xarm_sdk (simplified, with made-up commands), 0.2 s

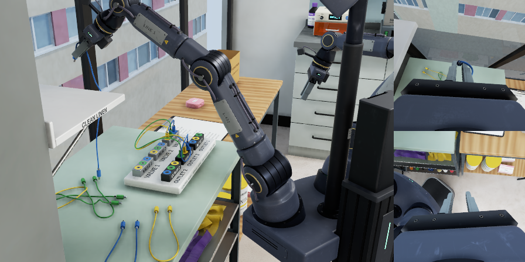R 332 -238 212, 26 26 -93, 71 -71 0, 30. L 557 543 445, 58 46 -67, 62 -78 0, 12. Base. Camera -786 1046 788, 75 -53 -40, -58 -82 -1
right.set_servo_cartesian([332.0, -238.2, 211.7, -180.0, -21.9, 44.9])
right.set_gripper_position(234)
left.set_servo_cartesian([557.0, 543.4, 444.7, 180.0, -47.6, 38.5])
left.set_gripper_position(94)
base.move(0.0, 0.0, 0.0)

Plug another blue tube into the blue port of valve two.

right.set_servo_cartesian([331.9, -238.2, 211.7, -180.0, -21.9, 44.9])
left.set_servo_cartesian([584.0, 531.4, 448.7, 179.9, -47.7, 38.5])
left.set_gripper_position(1)
base.move(-0.1, 0.1, 0.0)
